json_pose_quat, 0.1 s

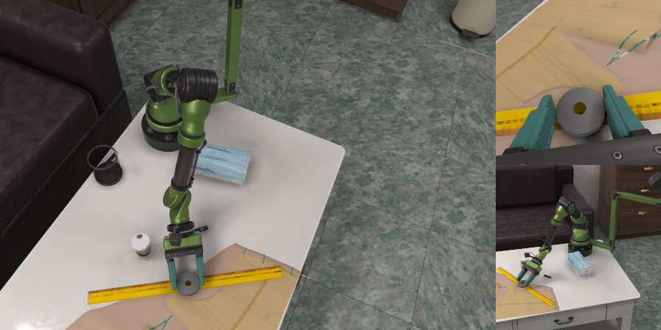R 502 -91 26, 82 -14 -56, -17 -98 0, 59. Camera 818 -145 1091, -47 26 -84, 36 93 8
{"arm": {"position": [0.502, -0.091, 0.026], "rotation": [0.039, 0.880, -0.077, 0.467], "gripper": 0.059}}

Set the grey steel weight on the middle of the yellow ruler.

{"arm": {"position": [0.502, -0.091, 0.024], "rotation": [0.039, 0.881, -0.077, 0.466], "gripper": 0.080}}
